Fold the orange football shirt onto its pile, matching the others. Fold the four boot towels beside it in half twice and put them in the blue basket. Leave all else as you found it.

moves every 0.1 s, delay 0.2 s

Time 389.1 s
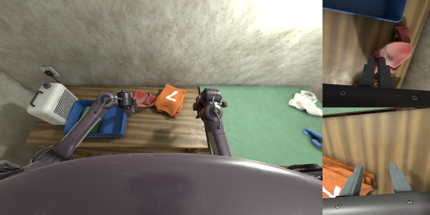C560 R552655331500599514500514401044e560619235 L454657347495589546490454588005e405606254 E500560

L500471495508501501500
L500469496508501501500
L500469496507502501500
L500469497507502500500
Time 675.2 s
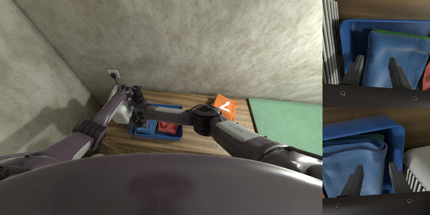C560 R460691327481595525403478510043e541593291 L464691356502600503599498485042e434603281 E500560

R521486494500499499500 L503493498
R528485493500498498500 L504493498501500500500
R533483491499498497500 L504492498501499500500
R538483490499498497500 L503492497
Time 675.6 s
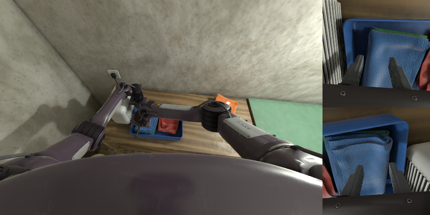C560 R468685325483595525402480509043e551591295 L464687356502600504599498485042e434604280 E500560

R541484490499499498500e537493504 L503492497501499500500
R544485490499500498500e538491502 L504491498
R545486490498500497500e538491498 L504490498501499500500
R547487491498501497500e538490496 L504490498
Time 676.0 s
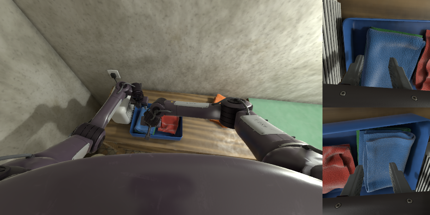C560 R485677321486596524402484507043e568588296 L465684356502600505599499486042e433605278 E500560

R547488491498501498500e538489494 L504491497500499500500
R546489491498500498500e537488492 L504491497500499500500
R545490492498500497500e534488490 L503491498501499500500
R542493493e531488489 L502492498
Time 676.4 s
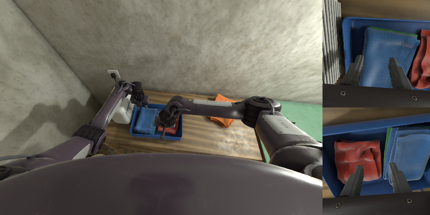C560 R508671317490597521401488508043e585583293 L467680355502600506599499488042e434606277 E500560

R538495494499501498500 L502493498501499500500
R533496494498501498500 L502493498
R527497495 L502494498
R515498497
